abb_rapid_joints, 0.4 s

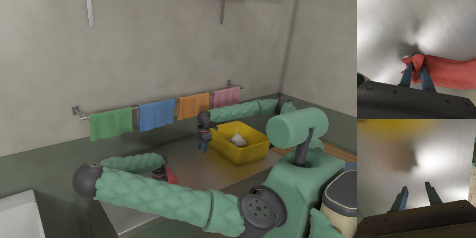R joints 106 45 -103 113 98 -84 161, 723 -162 129, 0 0 -100, -100 9 0, 44. L joints 113 49 -124 123 93 -68 96, 656 214 17, 0 1 -100, 45 -89 -1, 22. Torso joints 641. Base. Camera -270 881 948, 70 -59 -40, -64 -77 3
T_ROB_R: MoveAbsJ [106.0,45.5,-103.0,113.4,98.5,-83.7,161.4], vmax, fine, tool0;
T_ROB_R: g_MoveTo 44.4;
T_ROB_L: MoveAbsJ [113.1,48.9,-124.3,122.6,92.9,-68.3,95.7], vmax, fine, tool0;
T_ROB_L: g_MoveTo 21.9;
Set_torso [640.7];
Set_base [0.0,0.0,0.0];

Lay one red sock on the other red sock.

T_ROB_L: MoveAbsJ [112.7,48.6,-124.2,122.3,92.9,-68.0,95.7], vmax, fine, tool0;
T_ROB_L: g_MoveTo 14.5;
